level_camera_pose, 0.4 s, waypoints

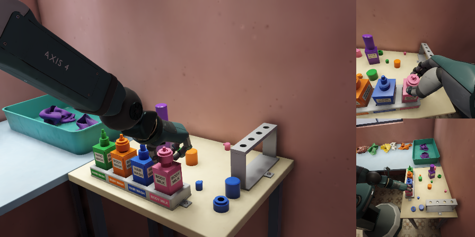R -55 350 688, -19 87 45, 91 -1 41, 29, tips 14 24 124, 25 68 126, 6 68 125. Base. Camera 1269, -3 35 93, 100 7 0
R486588422481587545591499541029t500500500i500500500m500500500 B500500500

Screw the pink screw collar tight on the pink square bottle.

R487587422480584551593500535015t503515497i499492498m500495499
